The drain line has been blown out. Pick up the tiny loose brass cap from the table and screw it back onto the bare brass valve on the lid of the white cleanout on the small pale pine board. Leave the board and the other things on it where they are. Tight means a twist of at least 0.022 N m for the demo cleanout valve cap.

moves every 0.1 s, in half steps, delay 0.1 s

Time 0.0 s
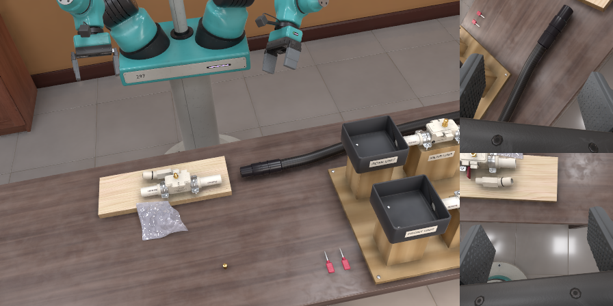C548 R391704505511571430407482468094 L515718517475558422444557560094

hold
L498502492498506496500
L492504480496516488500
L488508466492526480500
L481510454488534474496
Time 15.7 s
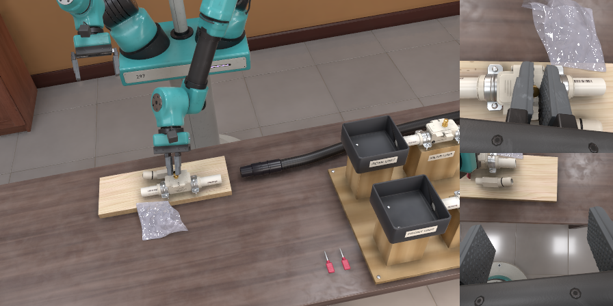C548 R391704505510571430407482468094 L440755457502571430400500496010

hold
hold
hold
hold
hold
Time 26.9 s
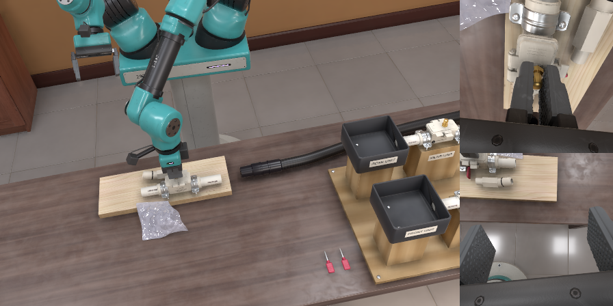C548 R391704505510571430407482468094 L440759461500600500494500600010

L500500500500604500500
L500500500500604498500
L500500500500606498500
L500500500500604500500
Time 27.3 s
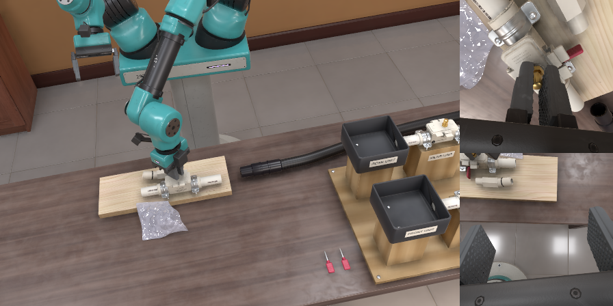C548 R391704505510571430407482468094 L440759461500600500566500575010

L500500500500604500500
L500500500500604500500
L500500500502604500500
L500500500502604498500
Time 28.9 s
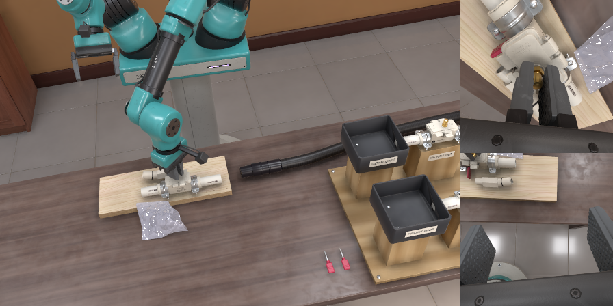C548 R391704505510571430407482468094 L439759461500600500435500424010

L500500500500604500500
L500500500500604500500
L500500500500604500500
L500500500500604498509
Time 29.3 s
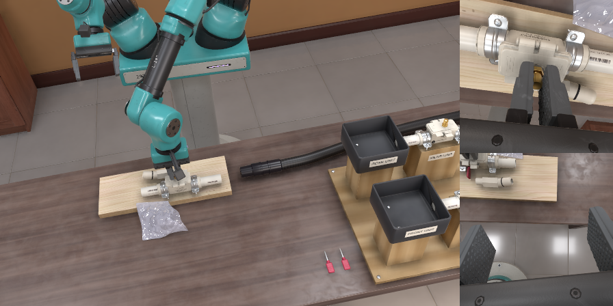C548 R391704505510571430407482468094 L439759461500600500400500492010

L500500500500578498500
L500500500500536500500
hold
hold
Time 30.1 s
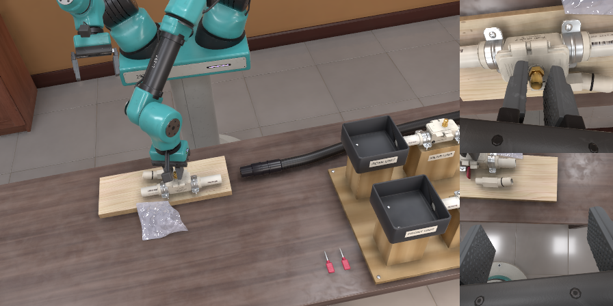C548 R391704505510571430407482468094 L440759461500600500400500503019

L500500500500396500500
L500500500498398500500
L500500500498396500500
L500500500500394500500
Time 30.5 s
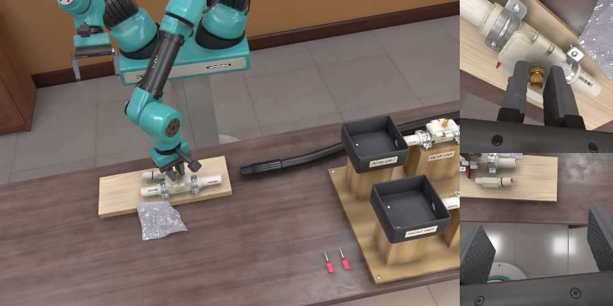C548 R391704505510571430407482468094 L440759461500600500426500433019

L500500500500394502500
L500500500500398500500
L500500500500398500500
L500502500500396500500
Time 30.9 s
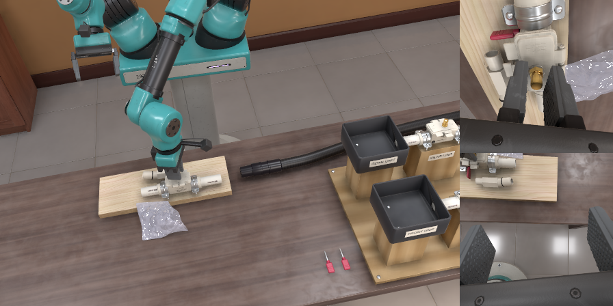C548 R391704505510571430407482468094 L440759461500600500496500400019

L500500500500396500500
L500500500500396500500
L500500500498396500500
L500500500498396500500
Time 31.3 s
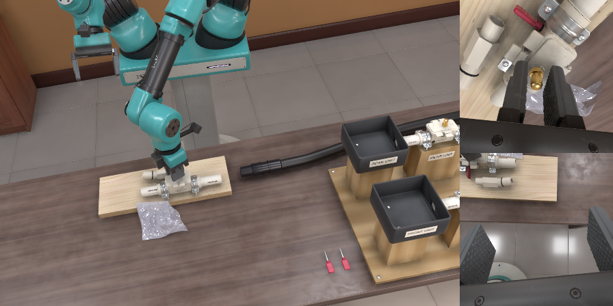C548 R391704505510571430407482468094 L440759461500600500567500426019

L500500500500396502500
L500500500500396502500
L500500500500394500500
L500500500500396500500
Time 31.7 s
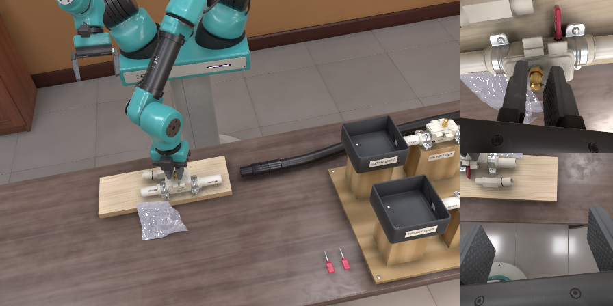C548 R391704505510571430407482468094 L440759461500600500600500494019

L500500500500396500500
L500500500500394500500
L500500500500394500500
L500500500500396500500
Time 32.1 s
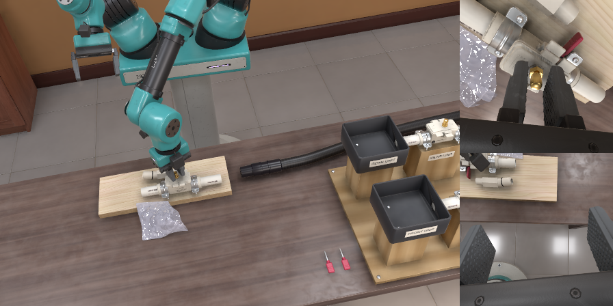C548 R391704505510571430407482468094 L440759461500600500574500567019

L500500500498398500500
L500500500498396500500
L500500500500396502500
L500500500500396502500
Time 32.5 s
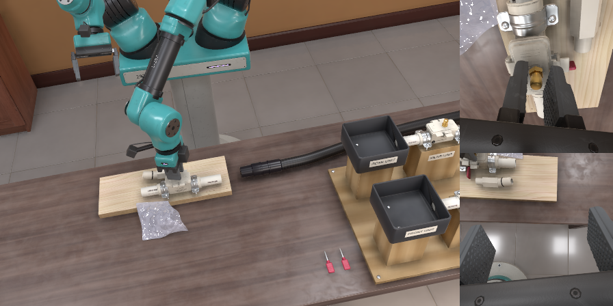C548 R391704505510571430407482468094 L440759461500600500506500600019

L500500500500396500500
L500500500500410500500
L500500500500448500500
hold
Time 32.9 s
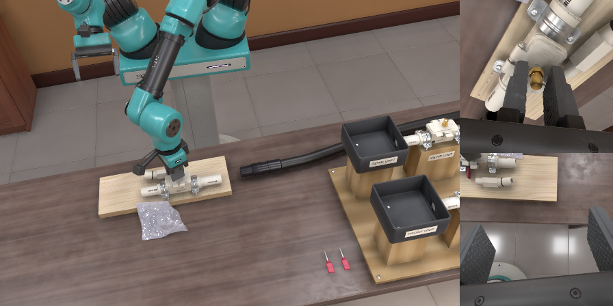C548 R391704505510571430407482468094 L440759461500600500441499580019

hold
L500500500500502500495
hold
L500500500500500500495
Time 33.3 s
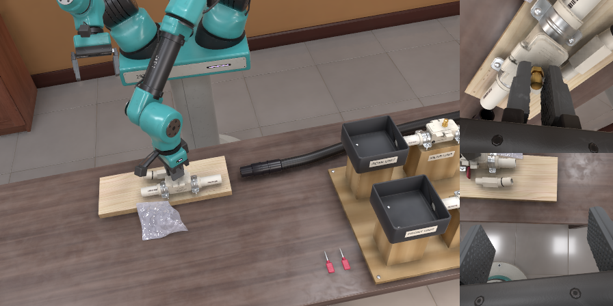C548 R391704505510571430407482468094 L440759461500600500439500579014

hold
L500500500500500500497
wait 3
L500500500500544500500
L500500500500588500500
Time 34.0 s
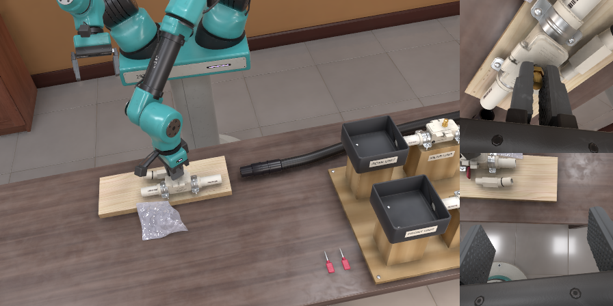C548 R391704505510571430407482468094 L440759461500600500441500581010

L500500500500606500500
L500500500500606500500
L500500500500606500500
L500500500500608500500
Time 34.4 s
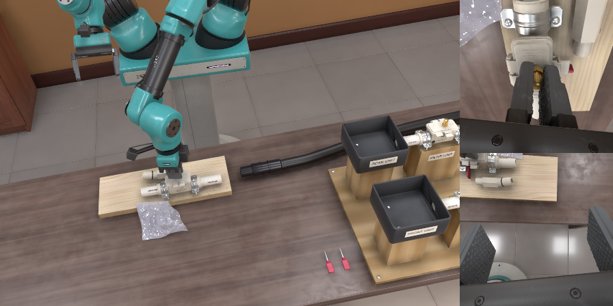C548 R391704505510571430407482468094 L440759461500600500516500599010

L500500500500606500500
L500500500500606500500
L500500500500608498500
L500500500500602498500
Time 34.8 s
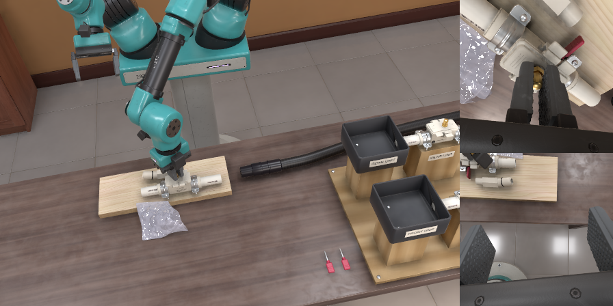C548 R391704505510571430407482468094 L440759460500600500582500557010

L500500500500576500500
L500500500500552500500
L500500500500538500500
L500500500500486500500
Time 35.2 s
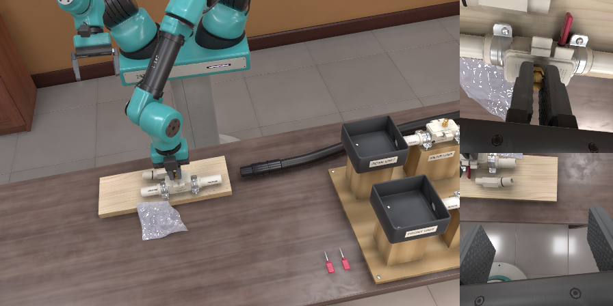C548 R391704505510571430407482468094 L440759460500600500600500509010

hold
hold
hold
hold
L500500500500524500500
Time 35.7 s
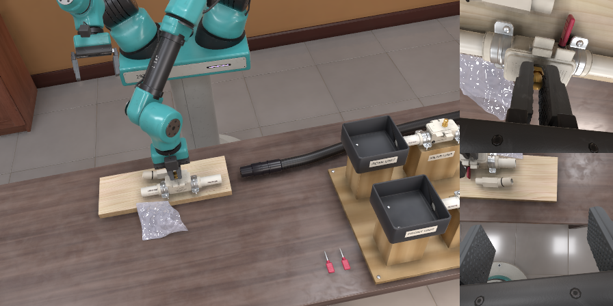C548 R391704505510571430407482468094 L440759460500600500598500518010

L500500500500550500500
L500500500500560500500
L500500500500556500500
L500500500500534500500
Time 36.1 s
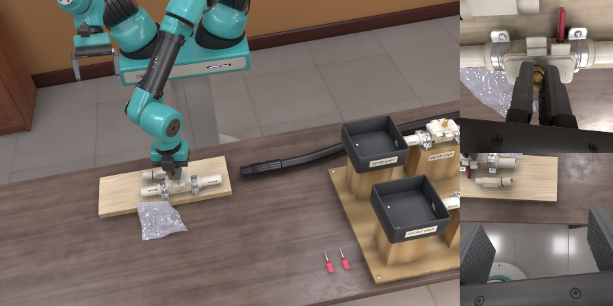C548 R391704505510571430407482468094 L439759460500600499599500489010

hold
hold
L500500500500542500500
L500500500500584500500
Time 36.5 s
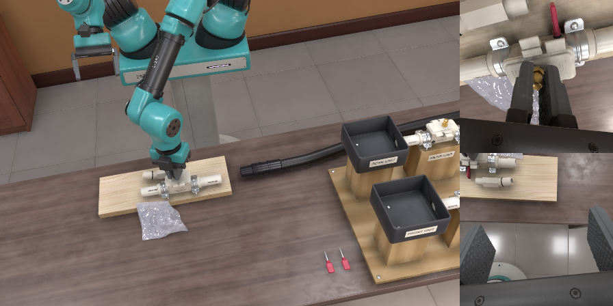C548 R391704505510571430407482468094 L439759460499600499597500474010

L500500500500600498500
L500500500500600498500
L500500500500600500500
L500500500500600500500
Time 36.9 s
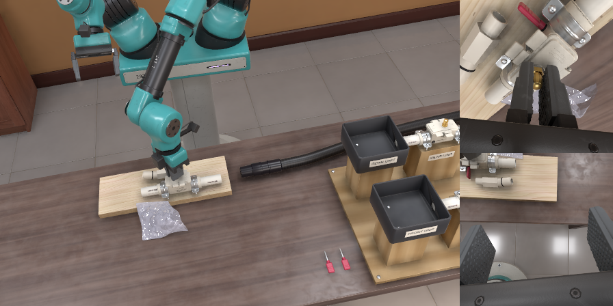C548 R391704505510571430407482468094 L439759460500600500559500419010

L502500500500600498500
L502500500500598498500
L500500500500586500500
L500500500500574500500
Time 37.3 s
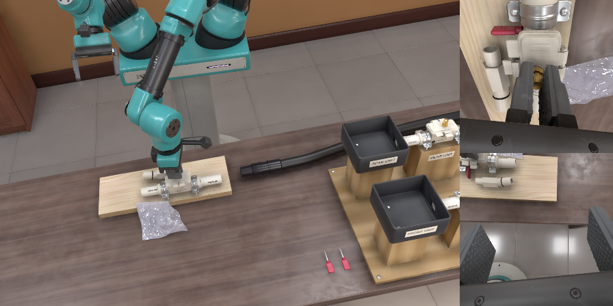C548 R391704505510571430407482468094 L439759461500600500489500401010

L500500498500568498500
L500500498500566498500
L500500500500566500500
L500500500500566500500
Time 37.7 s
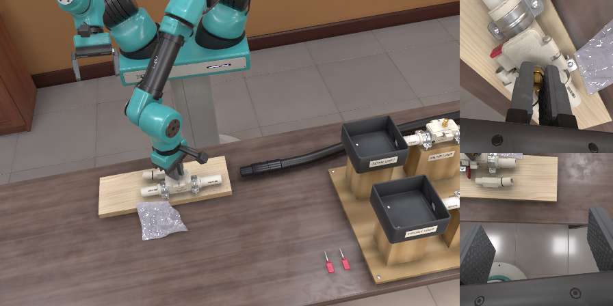C548 R391704505511571430407482468094 L440759461500600501440501420010

L500500500500566500500
L500500500500562500500
L500500500500540500500
hold
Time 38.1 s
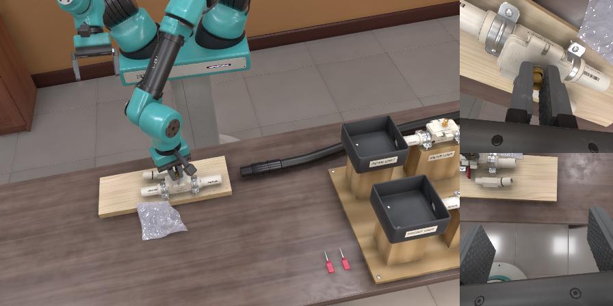C548 R391704505510571430407482468094 L440759461500600500409500458011

hold
hold
L500500500500500500511
hold
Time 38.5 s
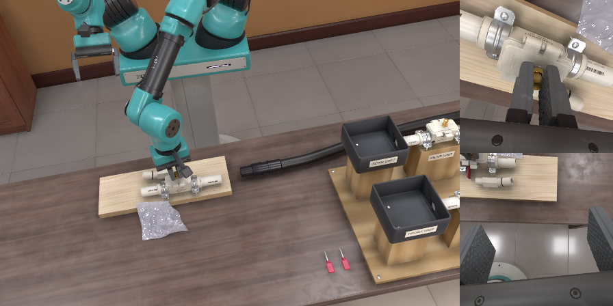C548 R391704505510571430407482468094 L440759461500600500407500463010

hold
hold
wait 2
L500476500500500500522
L500452502498500500535
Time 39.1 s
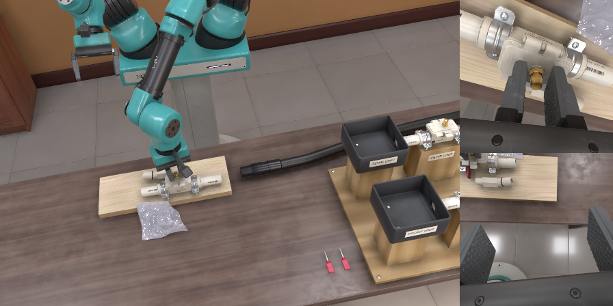C548 R391704505510571430407482468094 L440759461500600500407500463021

L502444510492500504500
L506450518484500506532
L508456522474500506500
L506460528468500506523
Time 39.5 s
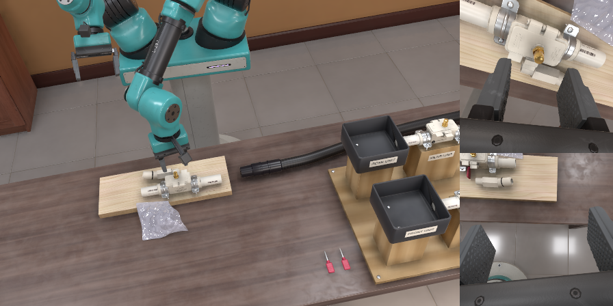C548 R391704505511571430407482468094 L440749462498600494407496463053

L506462530468500508500
L506464528472500508509
L506472522476500508500
L502480518482500506500
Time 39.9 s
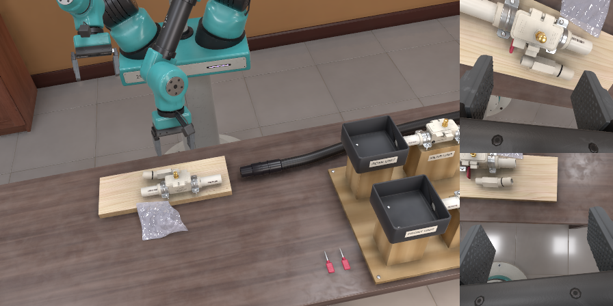C548 R391704505511571430407482468094 L442740468494596471408484466080

L500492510
L500498504498500502500
hold
hold
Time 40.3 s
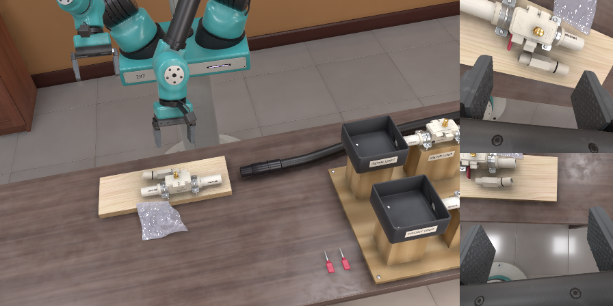C548 R391704505511571430407482468094 L442738471491593464408478467080

hold
hold
hold
hold
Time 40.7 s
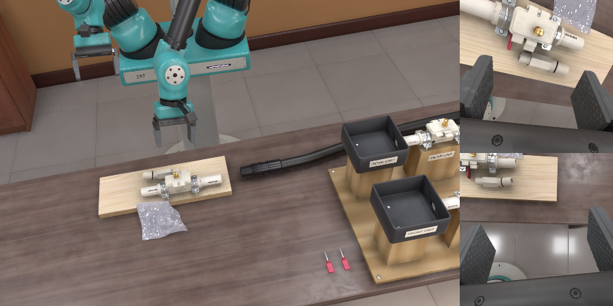C548 R391704505510571430407482468094 L442738471491593464408478467080

hold
hold
hold
hold
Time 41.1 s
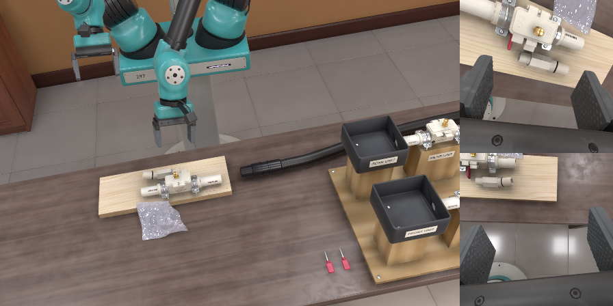C548 R391704505510571430407482468094 L442738471491593464408478467080

done
